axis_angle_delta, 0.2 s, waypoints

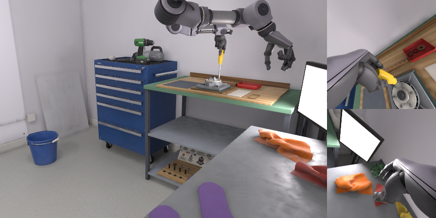R 380 -400 1120, 0 0 -100, 98 -18 0, 41, tips 15 19 124, 23 75 126, 5 75 125, -11 40 66, -27 38 59. L 469 430 1104, -7 4 -100, -57 -82 1, 20, tips 14 -28 124, 22 -64 125, 5 -62 125, -12 -43 56, -28 -40 50. Base. Camera -207 -1330 1243, 15 95 -29, 99 -15 1

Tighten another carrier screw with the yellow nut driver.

right position: 0.0 0.0 0.0; rotation: 0.15 -0.22 -0.96 0.1; gripper: 4.2; thumb: 0.0 0.0 0.0; index: 0.0 0.0 0.0; middle: 0.0 0.1 0.0; ring: 0.0 0.0 0.0; little: 0.0 0.0 0.0
left position: -0.2 -0.1 -0.3; rotation: -0.01 -0.02 -1.00 30.4; gripper: 0.5; thumb: 0.5 -3.7 -1.6; index: -0.2 2.2 -0.9; middle: 0.0 1.5 -0.7; ring: 0.0 0.0 0.0; little: 0.0 0.0 0.0
base: 0.0 0.0 0.0
